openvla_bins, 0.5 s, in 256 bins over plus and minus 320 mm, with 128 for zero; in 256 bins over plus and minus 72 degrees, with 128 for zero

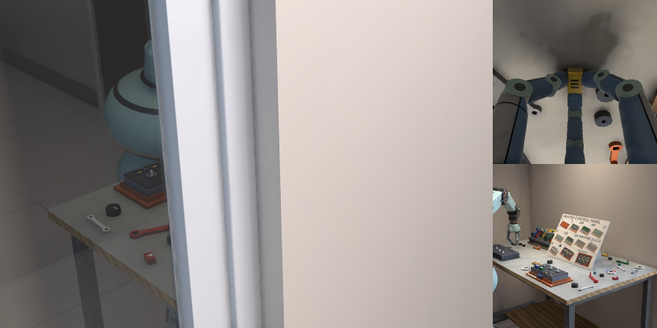R 497 -143 2265, 5 90 44, 13 43 -90, 16, tips 0 -16 147, 14 9 146, -14 8 146. Base. Camera 905, -4 -90 -44

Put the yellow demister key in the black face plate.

124 120 122 128 128 128 2 128 128 128 128 128 128 128 128 128 128 128 128
